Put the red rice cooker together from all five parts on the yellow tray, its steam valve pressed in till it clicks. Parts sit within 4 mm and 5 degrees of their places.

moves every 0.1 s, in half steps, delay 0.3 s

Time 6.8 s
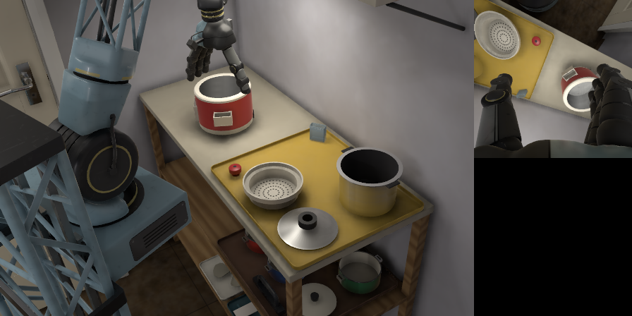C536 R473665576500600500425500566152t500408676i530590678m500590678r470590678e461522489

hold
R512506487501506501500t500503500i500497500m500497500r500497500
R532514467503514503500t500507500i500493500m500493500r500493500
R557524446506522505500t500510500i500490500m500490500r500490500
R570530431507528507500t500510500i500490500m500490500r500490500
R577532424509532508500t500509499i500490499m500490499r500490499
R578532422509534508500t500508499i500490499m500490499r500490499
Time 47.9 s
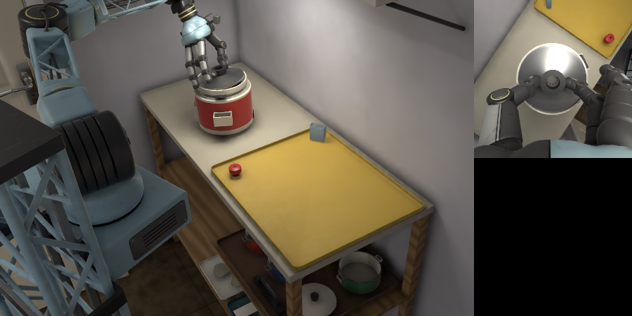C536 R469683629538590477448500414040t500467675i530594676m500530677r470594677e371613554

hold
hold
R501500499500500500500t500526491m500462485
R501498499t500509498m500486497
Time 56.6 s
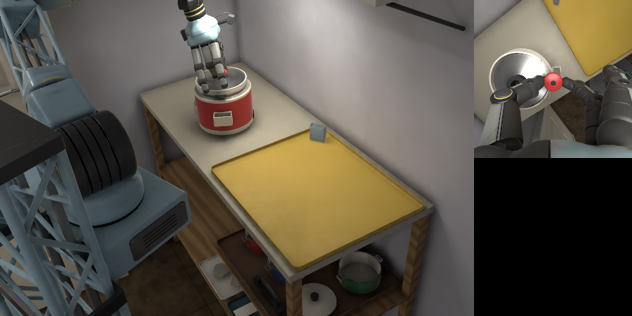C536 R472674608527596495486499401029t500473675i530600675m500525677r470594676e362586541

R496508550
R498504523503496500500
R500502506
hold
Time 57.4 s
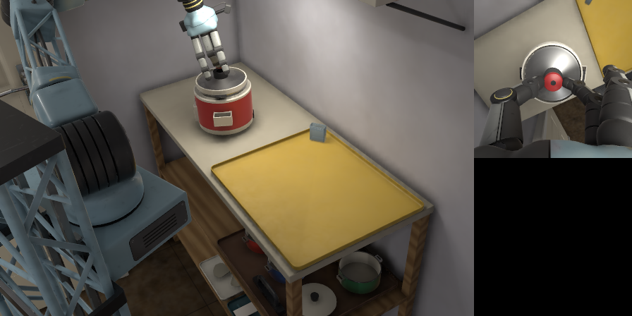C536 R470675628528596499498500400029t500473675i530600675m500525677r470594676e369591548

hold
R500504500500500503500
R501508499
R501510499
R500510500
R500510500
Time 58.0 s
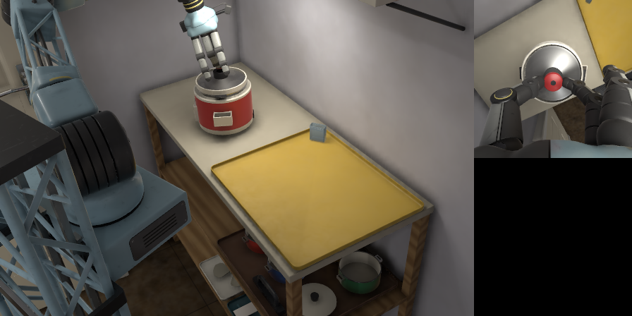C536 R469675628527596499498500400029t500473675i530600675m500525677r470594676e370590548

R501512499
R500514500
R500512500
R500508500
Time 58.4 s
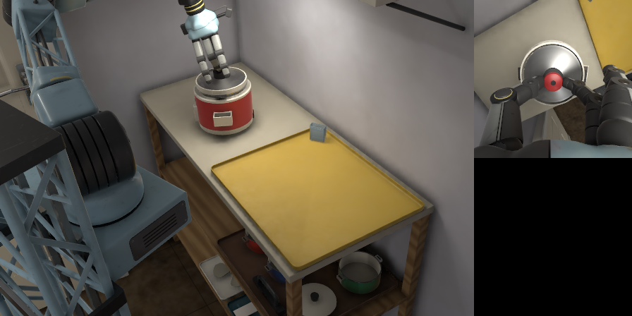C536 R470678628527596499498500400029t500473675i530600675m500525677r470594676e370591548

hold
hold
hold
Rt500516494m500474490
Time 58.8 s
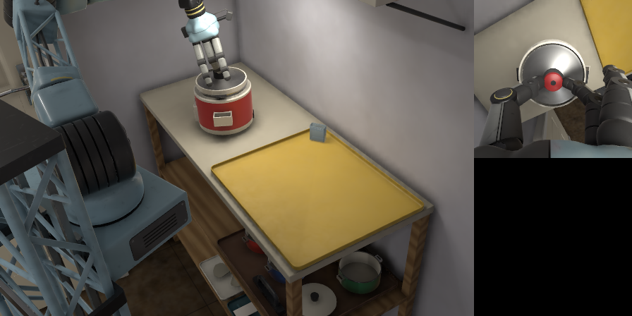C536 R470680628527596499498500400029t500473675i530600675m500525677r470594676e370592549

Rt500499500m500499500
Rm500500501
Rm500501500
Rt500500499
Rt500499500m500500499
Rt500497500m500502499
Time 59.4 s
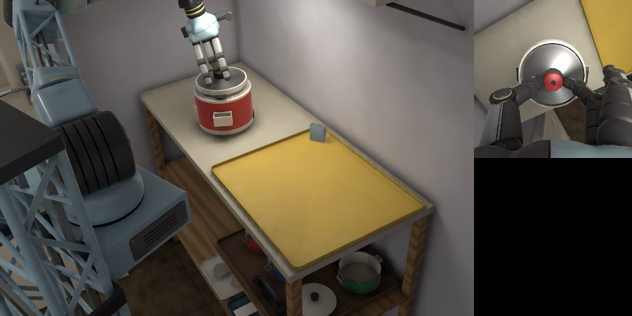C536 R470680628527596499498500400033t500471675i530600675m500528678r470594676e370592549

Rt500497500
hold
Ri500510494m500501500r500513494
R501492499t500498501i500517489m500501501r500520489
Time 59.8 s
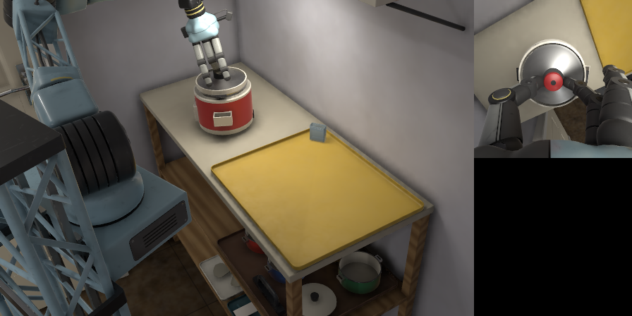C536 R470680628527596499498500400036t500469675i530600675m500529677r470594676e370592549

R501478499i500518488m500502501r500523486e497496497
R499472499i500512491
R497476500i500509492r500511491
R500484500r500506494
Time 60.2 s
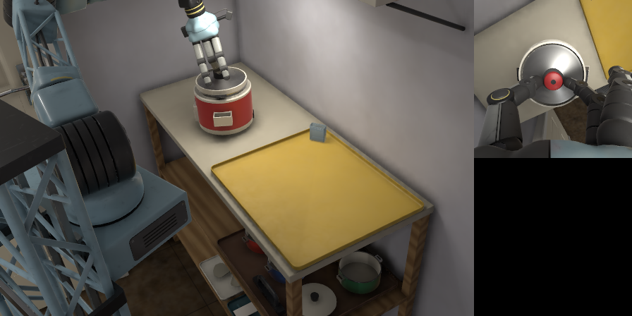C536 R470679628527596499498500400040t500467675i530611668m500531678r470609669e370592548

Ri500508493r500505496
R500498500i500509492
hold
Ri500503497r500504496
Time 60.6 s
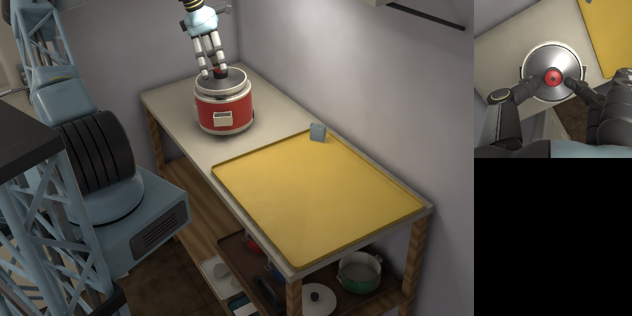C536 R469674628527596499498500400042t500466676i530618663m500532678r470620661e370590548

Rt500503500m500497500r500503497
Rt500505500m500495500
Rr500503497
Rt500505500m500495500
Rt500505500m500495500
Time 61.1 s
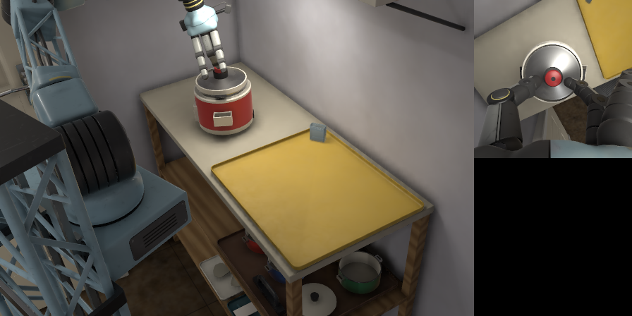C536 R469674628527596499498500400042t500466676i530623659m500531678r470622660e370590548

Rt500505500m500495500
Rt500505500m500495500
Rt500505500m500495500
Rt500505500m500495500
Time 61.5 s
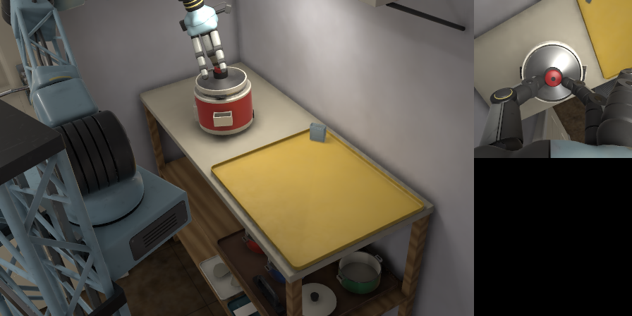C536 R469674628527596499498500400030t500472676i530621660m500525678r470621660e370590548

Rt500504500m500495500
Rt500504500m500495500
Rt500504500m500495500
Rt500504500m500495500
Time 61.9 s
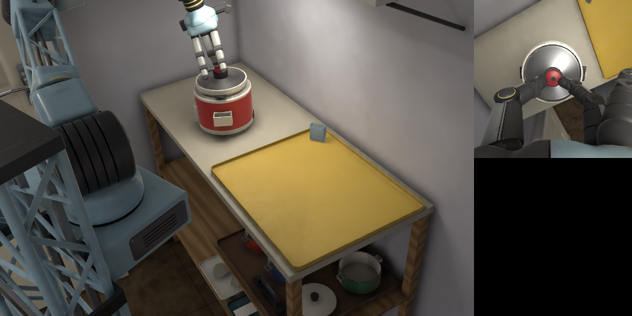C536 R469674628527596499498500400018t500478676i530621660m500519678r470621660e370590548

Rt500504500m500495500
Rt500504500m500495500
Rt500504500m500495500
Rt500504500m500496500
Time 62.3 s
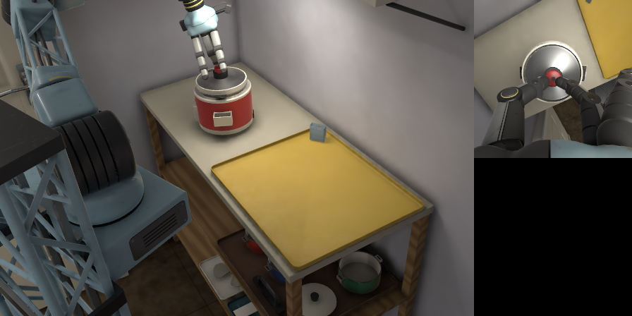C536 R469674628527596499498500400008t500482676i530621660m500514678r470621660e370590548

Rt500504500m500497500
R501504499t500504500
R501514499t500503498i500503497m500493497r500503497
R500522500t500507497i500497503m500488495r500497502
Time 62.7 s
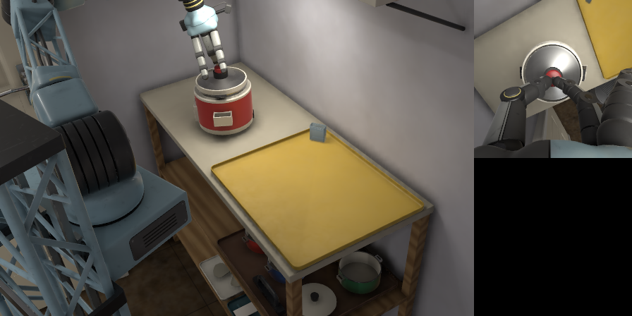C536 R469674628527596499498500400000t500486676i530621660m500508678r470621660e370590548

R500526500t500503499i500494505m500494498r500495504
R500528500t500503499i500495504
Rt500514494i500498501m500480491r500502499
Rt500525487i500499501m500464478r500502498
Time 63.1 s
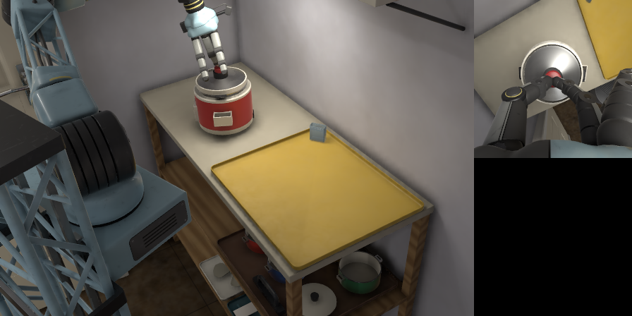C536 R469676628527596499498500400000t500488676i530620661m500506677r470619662e370591548

Rt500532481i500495503m500455468r500499500
Ri500492505r500495503
R500518500t500527485i500494504m500461474r500497502
R500506500t500509494i500506495m500484490r500505497
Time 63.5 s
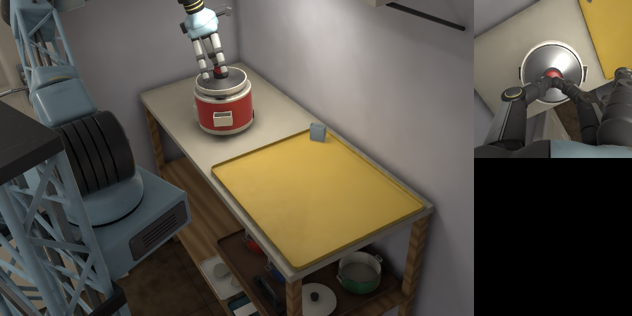C536 R469676628527596500498501400000t500488675i530616664m500505676r470615666e370591548

R500496500t500488500i500513491m500514500r500512491
R499484499t500480501i500521483m500525502r500512490
R512478492499502499500i500517486r500507494e503498500
R534488483498506496500i500511491r500504496e507508507
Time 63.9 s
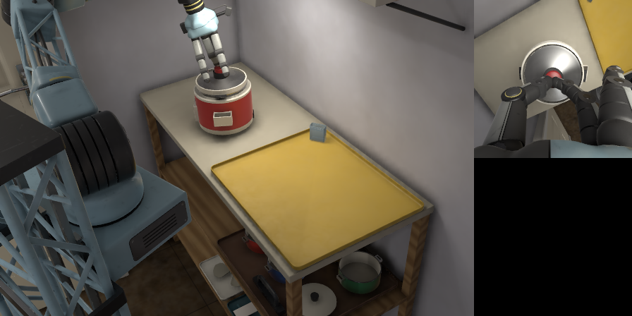C536 R469676628527596500498500400000t500488675i530605672m500505676r470613667e370591548

R561508474497508495500i500503497r500504496e518516513
R579518466497512492500i500503497r500503497e525522520
R588524458495514490500r500504496e528532523
R590528457494514489500
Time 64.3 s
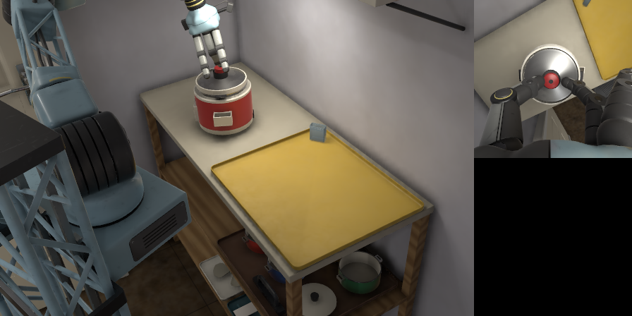C536 R472673626528596498496499400034t500471676i530622660m500528678r470622659e371591548

R588534458494514489500
R587538460494514489500
R587542460494514489500e538552526
R584544460494514489500e541554526
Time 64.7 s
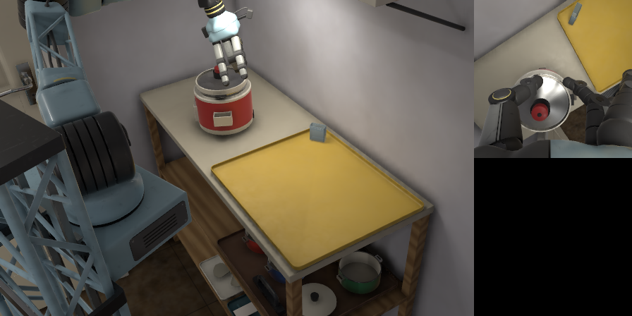C536 R490678618534594492487496401038t500468676i530624657m500529678r470622660e377596553

R583544462494514489500e545554524
R583546462495514490500e549554523
R583548462494514492500e554556521
R583550462492514490500
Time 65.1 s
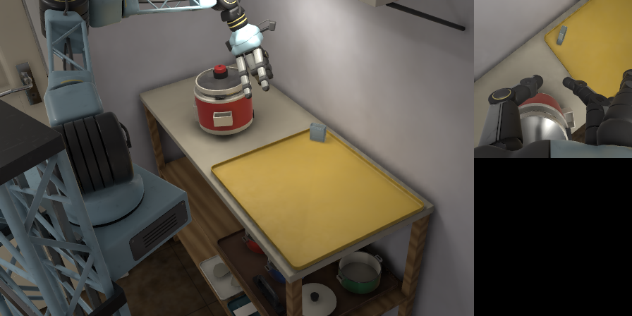C536 R509687609539591484476493403038t500468676i530624657m500529678r470622660e386606558

R583550462492514490500
R582552463492514490500
R573546466494512492500
R559540473495510493500e543550506
